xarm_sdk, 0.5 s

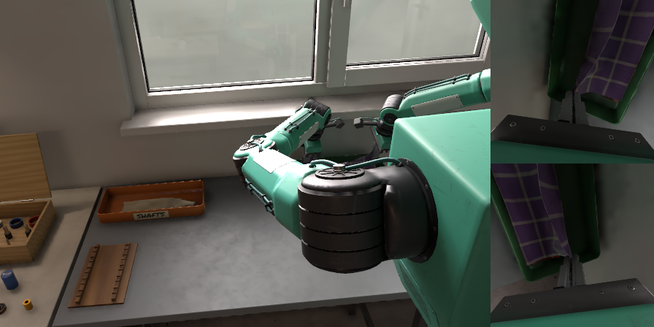R 801 -154 117, 37 1 -93, 93 -5 37, 2. L 824 78 119, 37 0 -93, -93 4 -37, 2. Base. Camera -316 417 829, 85 -10 -52, -14 -99 -4
right.set_servo_cartesian([801.1, -153.8, 117.2, 158.4, -1.5, 87.4])
right.set_gripper_position(15)
left.set_servo_cartesian([823.8, 78.4, 119.4, -158.3, 1.0, -92.4])
left.set_gripper_position(15)
base.move(0.0, 0.0, 0.0)

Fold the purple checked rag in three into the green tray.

right.set_servo_cartesian([805.4, -154.6, 100.0, 158.3, -1.5, 87.4])
right.set_gripper_position(4)
left.set_servo_cartesian([828.4, 77.8, 101.9, -158.2, 1.0, -92.4])
left.set_gripper_position(2)
base.move(0.2, 0.0, 0.0)
